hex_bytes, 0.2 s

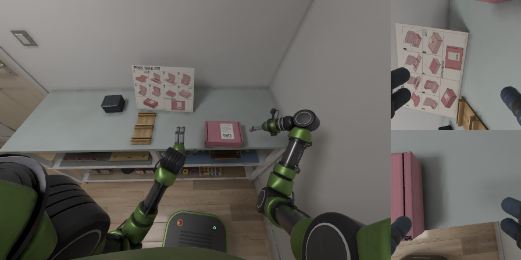R 361 633 451, 1 90 44, 100 0 -3, 92, tips 0 -55 146, 12 54 147, -12 54 147. L -70 616 393, 3 34 94, -1 94 -34, 92, tips 0 55 145, 12 -54 146, -12 -54 146. Base. Head 7 54. Camera 1586, 0 81 58, 100 0 0

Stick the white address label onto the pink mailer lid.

done
